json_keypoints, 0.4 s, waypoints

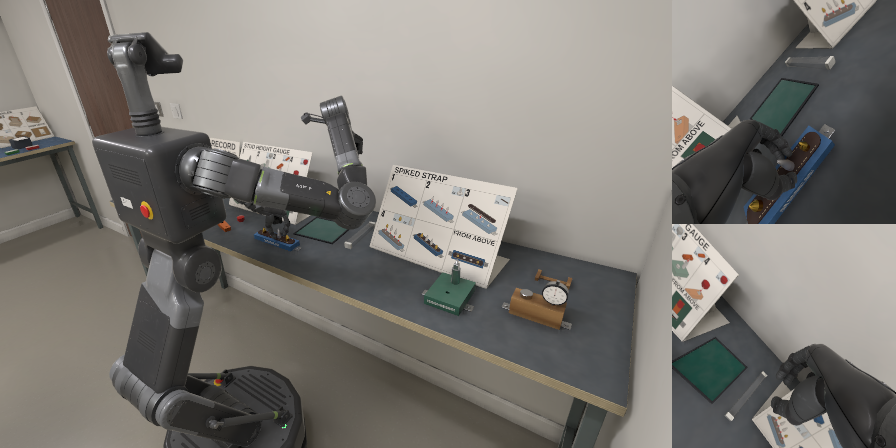R 478 -252 302, 0 1 -100, 97 25 0, 24, tips 15 27 124, 24 66 125, 7 66 125, -10 40 66, -21 39 59. L 354 -19 42, 0 0 -100, -94 34 0, 22, tips 15 -28 125, 24 -65 125, 6 -66 126, -10 -41 64, -22 -40 56. Base. Camera -498 -951 699, 70 55 -45, 58 -81 -7
{"right": {"points": [478.3, -253.0, 422.1, 456.9, -257.9, 302.1, 499.2, -246.9, 302.1], "thumb": [14.5, 27.4, 124.3], "index": [23.6, 66.1, 125.2], "middle": [6.7, 66.1, 125.2], "ring": [-10.1, 39.9, 66.1], "little": [-21.1, 38.8, 59.2]}, "left": {"points": [354.6, -18.6, 162.0, 334.1, -11.8, 42.1, 373.9, -26.2, 42.0], "thumb": [14.9, -27.9, 124.6], "index": [23.6, -65.0, 124.8], "middle": [6.2, -65.6, 125.6], "ring": [-10.3, -40.9, 63.5], "little": [-21.5, -39.8, 56.3]}, "base": [0.0, 0.0, 0.000]}

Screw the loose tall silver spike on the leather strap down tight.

{"right": {"points": [478.6, -253.8, 421.7, 457.2, -258.6, 301.7, 499.5, -247.6, 301.7], "thumb": [14.7, 27.4, 124.3], "ring": [-10.3, 40.1, 65.6], "little": [-21.6, 38.6, 58.9]}, "left": {"points": [354.7, -20.8, 162.1, 336.1, -29.2, 42.0, 374.1, -11.1, 42.2], "thumb": [14.9, -27.6, 124.9], "middle": [6.2, -65.7, 125.5], "ring": [-10.3, -40.8, 65.7], "little": [-21.6, -39.7, 58.7]}}
